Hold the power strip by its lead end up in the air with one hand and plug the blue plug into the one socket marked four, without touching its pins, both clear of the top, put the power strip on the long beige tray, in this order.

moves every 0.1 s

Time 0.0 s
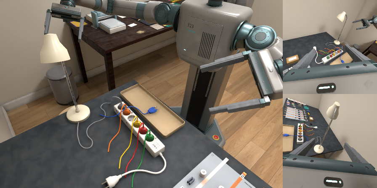C541 R414598457505541409405473483128e450604586 L546591362410542513497466594128e667622347

R501499501500500500460 L501499501500500500460
R499508499501501499460 L499503501499502500460
R495521495503503498460 L496509501498504500460
R490539490506506496460 L492517501497507499480
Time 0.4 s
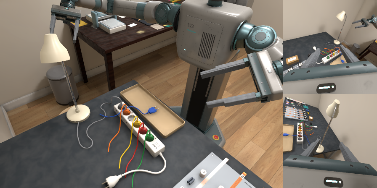C541 R413601457504542409405475484072e450604586 L545593362411543514499467594088e667622347

R486553486509509495460 L489524501495510499500
R488562482512511493500 L487528502494512498500
R496565480514513492500 L486530502494513498500
R511560477515514491500 L486531502494513498500
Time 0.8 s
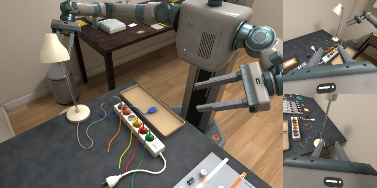C541 R409618452499551414402482490046e447609582 L542600363413545521509472596067e662628347

R528551477516515490500 L487531501494513498500
R545539477516516490500 L487531501494514498500
R557527478516516490500 L487530501494514499500
R564519479516516490500 L487531502494514499500
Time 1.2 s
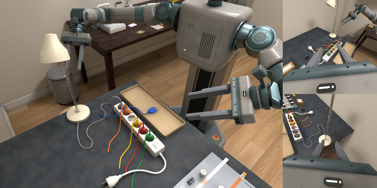C541 R423633444492567426400495506046e444615574 L537611363419549532524478595067e656633347

R567514479516516490500 L487531502493513499500
R568512480516516491500 L487531502493513498500
R568511480516515491500 L487530501493513498500
R569511481516515490500 L487530501494513498500
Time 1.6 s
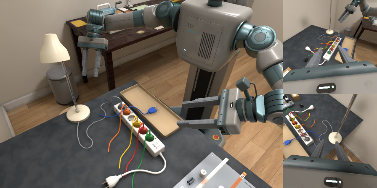C541 R443637438488579440402502522046e437622555 L532620363424552539537484592067e650638347

R570510481516515490500 L487530501494513498500
R571510482517515490500e484493406 L487530501494513498500
R571510482517515490500e487475408 L487530501493513498500
R571510482517515490500e489459414 L487530501493513498500
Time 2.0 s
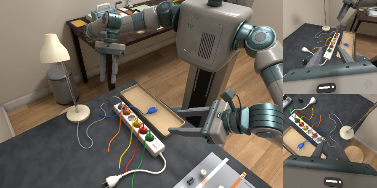C541 R464641432489589456408507538046e432622527 L528630363432556546549489586067e643641347

R571510483517515490500e495452415 L487530502493513498500
R571510483516515490500e501449417 L487530501493513498500
R571510483516515490500e506445421 L487531501494514498500
R571512483516516490500e513447422 L487531501494514498500
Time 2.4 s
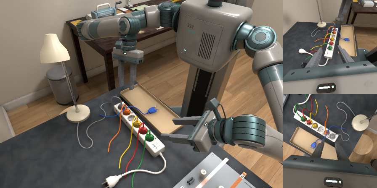C541 R486644426493596474416508553046e431608501 L524640363440561551561493579067e635644347

R569513483517516489500e521463422 L487531502494514498500
R564518484517516489500e525485429 L488532502493513498500
R558523485517516489500 L488533502493513498500
R544532487517516489500 L488532503493513499500
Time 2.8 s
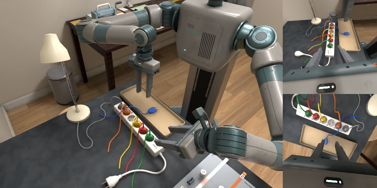C541 R505650420501600492427506568046e438599479 L520649363449565555571497570067e627645347

R529542491516516489500 L489534505493513498500
R514545494515515490500 L491532506494512498500
R505543496512513491500 L493527507494510498500
R501532498509509494500 L497519506496507499500
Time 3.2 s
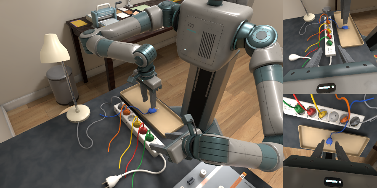C541 R510662418510599506437501578046e443608471 L518658364456569557579499561067e621647348

R500519500505505496500 L499511504497504500500
hold
hold
hold
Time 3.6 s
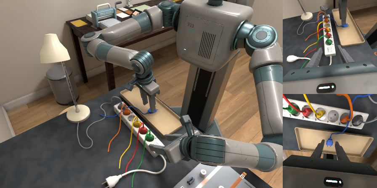C541 R510667418514599510441500581046e443612472 L517661365458571557581501559067e620647348

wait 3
L500498502
R500498502 L500497502
hold
L500498502
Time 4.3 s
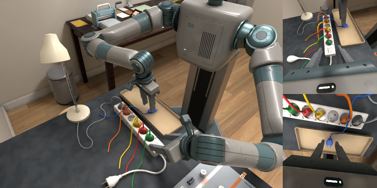C541 R510666418514599510441500581046e443612472 L517661365458571557581500559067e620647348

hold
hold
R499506500 L497507504e494507502
R498512500 L494515507
R498517500 L491523510500500499500
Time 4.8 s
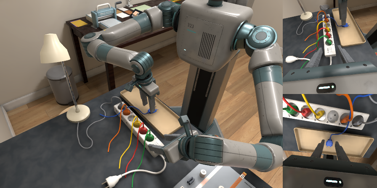C541 R510668418514599510441500581046e443613472 L517663366458571557581500559067e620649349

R498517500499500500500 L490526512
R499516501 L490526514
R499515501 L491524514
R500514501 L492520513500500500500
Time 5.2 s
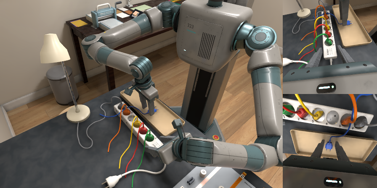C541 R509674418514599510441500581046e443616473 L513672370459571557581500558067e618653351

R500513501 L494516510
L496510507
R500505501
hold
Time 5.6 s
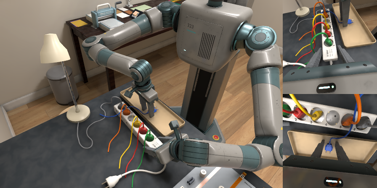C541 R509676418514599509441500581046e443618474 L512675372459571558581500558067e617655353

hold
hold
R501499501500500500467 L500499501500500500477
hold
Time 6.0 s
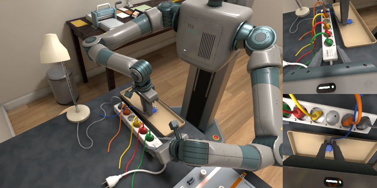C541 R509677418514599510441500581023e443619474 L512675372459571557581500558054e617655353

hold
hold
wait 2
R500485500497499501500
R499469499494497502500
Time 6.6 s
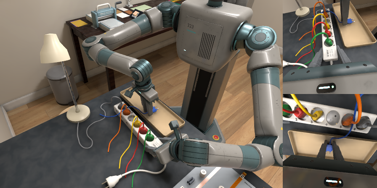C541 R509675418513599509440501580023e443618474 L512675372459571557581500558055e617655353

R499450498490495504500
R498437498488493505500
R497432497485492506500 L500495501
R495433497482490507500 L500491501500499500500
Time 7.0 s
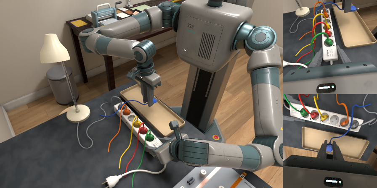C541 R509660417509600498436507576023e441608474 L512675372459571557581500558055e617655353

R492440497480489507500e489460516 L500485501
R490448497479489508500e488469520 L500480501499498501500
R489455497478489508500e488474524 L500477502500498501500
R489460496478488508500e488483526 L501476502501498502500
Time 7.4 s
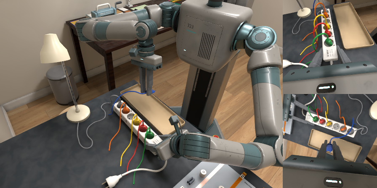C541 R506641415502597474426518564023e438597479 L512670372458572555580500560055e617653351

R489464496478488508500 L500475502501497502500
R488466496478488508500 L501475502501496502500
R488467494478488508500 L501477503500494502500
R486466491478488508500 L502478504500494502500
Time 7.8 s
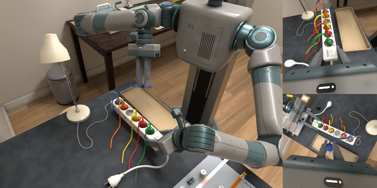C541 R502631413499588453416525549023e434594487 L512663372455572553577501564055e618651350

R483465485478488508500 L502480504499493502500
R480465481478489508500 L502481505499494502500
R478467478478489508500 L501482505499494502500
R476470478478489508500 L501482505499494502500
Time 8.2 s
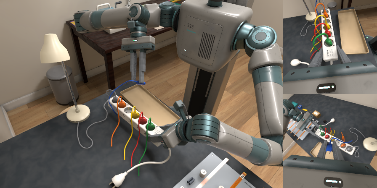C541 R496621407499575434409527533023e432595497 L512658373451573547572504569055e619649349

R476474479477488509500 L502483505499494502500
R476478482477488509500e494523546 L502484505499493502500
R477483485477488509500 L502485504499493502500
R479488488477489508500 L502485504499493502500
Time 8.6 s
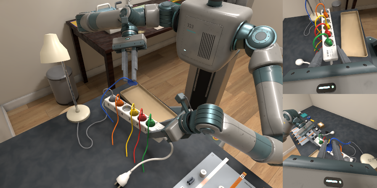C541 R489615401502558419404524515023e429601510 L513654374447574542567506574055e621648348

R482494491477489508500 L502485505499494501500
R486498495477489508500 L502485505499494501500
R491502499477488509500 L502485505499494501500
R496504502477488509500 L502485505498494502500e498498499
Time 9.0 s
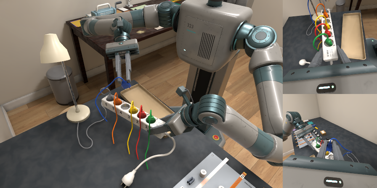C541 R484614399509538408402518498023e430612525 L513650376445575536562507578055e621646347

R501505506477488509500 L503485505498493502500e497498500
R505505508477488508500 L503485505498493502500
R503506505478488508500 L503485504499493502500
R498509500478489508500e515536528 L503486504499494502500
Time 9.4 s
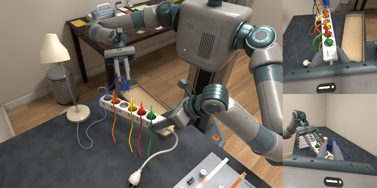C541 R484616401518517403402507482023e433622538 L514647377442576530555510583055e621645347

R492516495482491507500e515536519 L502487504499495502500
R490521494485493505500e514534512 L502489503499496502500
R492518495e510524506
R496511498495498502500e506514503
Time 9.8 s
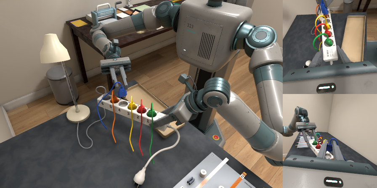C541 R482622399525503403403499475023e437632543 L514644377441576526552511585055e620644346

R499504499 L501496501500499502500
hold
hold
hold
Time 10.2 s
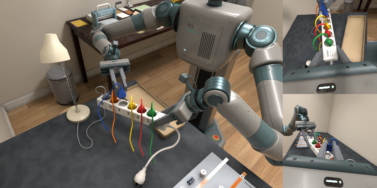C541 R481623398525503403403498475023e438634543 L514644377440576525551512585055e620644346

hold
hold
hold
hold
R503503501497500501500
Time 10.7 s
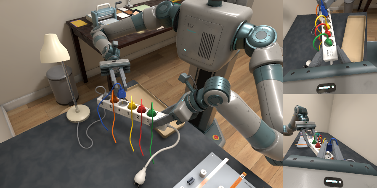C541 R481623398525503403403498475023e438634543 L514644377440576525551512585055e620644346

R504508501494499502500
R504513500
R503515499496500502500e510523500
R502514499e509519499
